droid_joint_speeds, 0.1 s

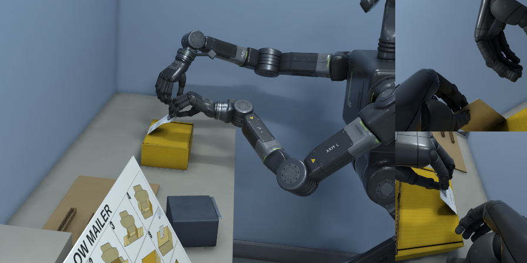R joints 83 25 -58 53 87 -74 -35, 657 -161 972, 0 2 -100, 55 83 2, 34, tips 15 22 125, 21 71 125, 4 71 125, -12 73 122, -27 74 109. L joints 44 -1 -51 86 -47 -60 66, 640 -43 966, 82 3 -57, -57 -1 -82, 0, tips 15 -42 123, 21 -54 125, 4 -55 124, -12 -50 121, -28 -53 110. Torso joints 262. Base. Camera 491 1449 1502, 4 -93 -37, -99 -8 8

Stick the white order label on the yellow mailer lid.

[0.08, -0.56, -0.12, -0.55, -0.05, -0.03, -0.13, 0.64, 0.000, 0.000, 0.000, 0.000, 0.000, 0.000, 0.000, 0.000, 0.000, 0.000, 0.000, 0.000, 0.000, 0.000, 0.000, -0.15, 0.04, -0.10, 0.08, -0.15, -0.05, 0.12, 1.00, 0.000, 0.000, 0.000, 0.000, 0.000, 0.000, 0.000, 0.000, 0.000, 0.000, 0.000, 0.000, 0.000, 0.000, 0.000, -0.007, 0.000, 0.000, 0.00]
